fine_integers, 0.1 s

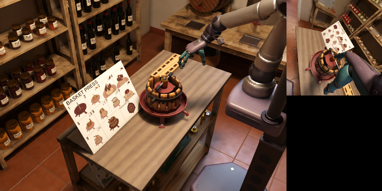R 377 67 314, -1 0 -100, 69 72 0, 96, tips 14 -13 123, 24 106 124, 6 107 126, -10 40 66, -21 39 59. Base. Camera -136 1162 1119, 46 -61 -65, -80 -60 0
37680,6717,31372,-11731,-29088,42,9600,1449,-1263,12277,2425,10552,12436,573,10673,12588,-965,4042,6579,-2125,3857,5928,0,0,0

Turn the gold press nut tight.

done
